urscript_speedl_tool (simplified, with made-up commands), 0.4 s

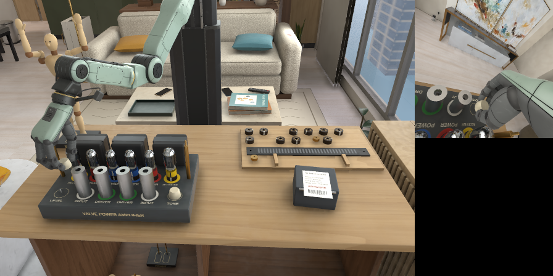R -432 536 751, 1 100 1, -50 2 -86, 21, tips 20 37 148, 30 76 150, 6 77 150, -14 51 68. Base. Camera 703, -2 53 85, 100 4 0

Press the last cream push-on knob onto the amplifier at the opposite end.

speedl(in_tool([-0.035, 0.068, 0.137, -0.01, 0.00, 0.15]), a=5)
rq_move(242)
set_thumb([0.000, 0.000, 0.000])
set_index([0.000, 0.000, 0.000])
set_middle([0.000, 0.000, 0.000])
set_ring([0.000, 0.000, 0.000])
set_base([0.000, 0.000, 0.000])
